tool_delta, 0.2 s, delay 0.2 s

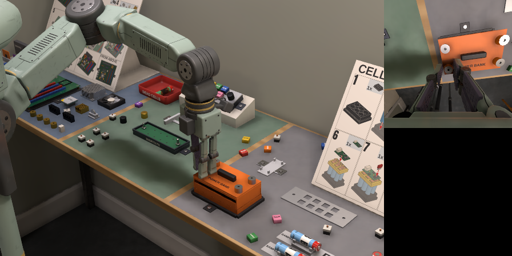R -13 782 1218, 0 100 0, 59 0 -81, 23. Base. Camera 856, -2 49 87, 100 5 0

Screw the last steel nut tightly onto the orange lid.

R499500499500500390500
